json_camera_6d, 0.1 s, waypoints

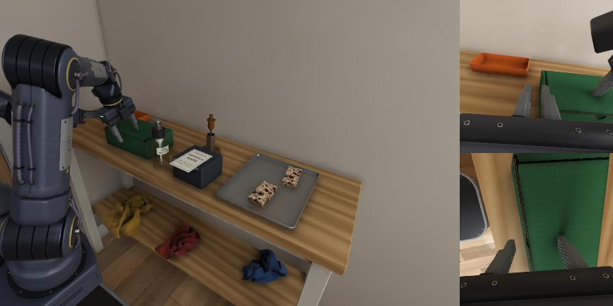R -371 -74 864, 8 73 68, 51 -62 60, 66. L -496 -144 883, 45 -13 88, 87 26 -41, 14. Base. Camera 460, 6 -87 -49
{"right": {"position": [-0.371, -0.074, 0.864], "rotation": [-0.858, -0.296, 0.420, 0.507, -0.617, 0.602], "gripper": 0.066}, "left": {"position": [-0.496, -0.144, 0.883], "rotation": [0.176, -0.956, -0.236, 0.873, 0.262, -0.411], "gripper": 0.014}, "base": [0.000, 0.000, 0.000]}

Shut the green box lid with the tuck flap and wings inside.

{"right": {"position": [-0.372, -0.069, 0.868], "rotation": [-0.858, -0.296, 0.419, 0.507, -0.613, 0.606], "gripper": 0.066}, "left": {"position": [-0.497, -0.144, 0.883], "rotation": [0.177, -0.956, -0.233, 0.874, 0.262, -0.409], "gripper": 0.014}, "base": [0.000, 0.000, 0.000]}
